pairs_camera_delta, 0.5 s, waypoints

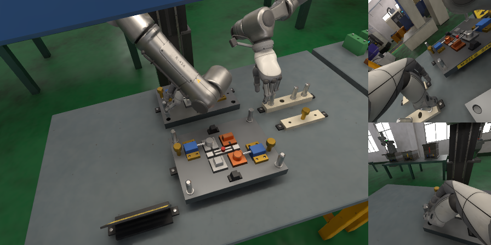R -64 -62 799, -56 66 50, -26 -71 66, 3, tips 16 36 134, 17 61 135, 7 49 67, -11 47 60. L 268 -98 772, 12 66 74, -24 -71 67, 28, tips 14 -20 134, 17 -82 136, 7 -47 80, -10 -43 71. Base. Camera 643, -11 -66 -74

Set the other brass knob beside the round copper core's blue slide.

R: position x=+4 y=+0 z=+2 rotation rx=-1.1 ry=-2.0 rz=+1.9 grip=-3 thumb thumb_x=+4 thumb_y=+32 thumb_z=-14 index index_x=+6 index_y=-31 index_z=-16 middle middle_x=+0 middle_y=-1 middle_z=+0 ring ring_x=+0 ring_y=-2 ring_z=+0 | L: position x=+120 y=+24 z=-26 rotation rx=-1.1 ry=-4.6 rz=-5.4 grip=+1 thumb thumb_x=+0 thumb_y=+1 thumb_z=+0 middle middle_x=+0 middle_y=-1 middle_z=+0 ring ring_x=+0 ring_y=+0 ring_z=+0 | base forward=+0 left=+0 turn_left=+0.0
